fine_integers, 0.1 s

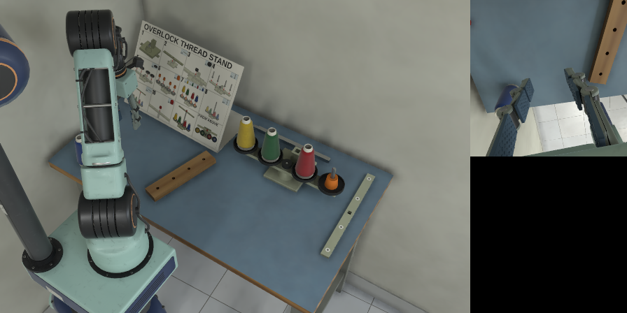R 406 331 948, 0 -1 -100, 13 -99 1, 54. Base. Camera -353 -582 2083, 54 37 -75, 56 -83 -1
40559,33057,94832,31232,2032,21,5440,0,0,0

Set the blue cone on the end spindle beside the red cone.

36964,38294,93732,31250,2454,-38,6440,6,0,0
